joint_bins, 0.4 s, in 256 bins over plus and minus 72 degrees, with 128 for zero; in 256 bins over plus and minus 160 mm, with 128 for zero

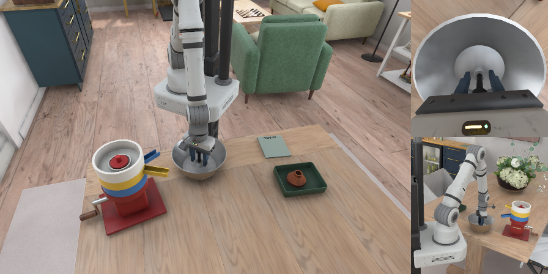R joints -39 34 126 1 21 39, 384 264 43, -1 0 -100, 0 -100 0, 42. Torso joints 485. Base. Camera 972 600 756, -67 -35 -66, -47 88 0

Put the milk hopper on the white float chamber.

128 129 128 128 128 128 45 128 128 128 128
